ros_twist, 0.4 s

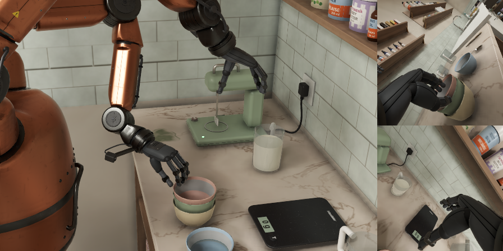R 594 -13 1218, 0 0 -100, 100 0 0, 81, tips 13 -10 103, 18 89 104, 3 90 105, -11 90 102. L 434 -29 984, 37 -33 -87, -56 66 -49, 21, tips 13 -23 104, 18 -56 105, 3 -56 105, -11 -57 102. Camera 230 -1092 1698, 19 87 -46, 98 -21 1

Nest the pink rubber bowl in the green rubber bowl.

right_twist: {linear: {x: 0.000, y: 0.000, z: 0.000}, angular: {x: 0.00, y: 0.00, z: 0.00}}
right_gripper: {position: 0.081}
right_thumb: {thumb_x: 0.000, thumb_y: 0.000, thumb_z: 0.000}
right_index: {index_x: 0.000, index_y: 0.000, index_z: 0.000}
right_middle: {middle_x: 0.000, middle_y: 0.000, middle_z: 0.000}
right_ring: {ring_x: 0.000, ring_y: 0.000, ring_z: 0.000}
left_twist: {linear: {x: -0.028, y: 0.036, z: 0.172}, angular: {x: 0.00, y: 0.00, z: 0.00}}
left_gripper: {position: 0.059}
left_thumb: {thumb_x: -0.001, thumb_y: 0.045, thumb_z: 0.000}
left_index: {index_x: 0.000, index_y: -0.045, index_z: 0.000}
left_middle: {middle_x: 0.000, middle_y: -0.039, middle_z: 0.000}
left_ring: {ring_x: 0.002, ring_y: -0.040, ring_z: 0.000}
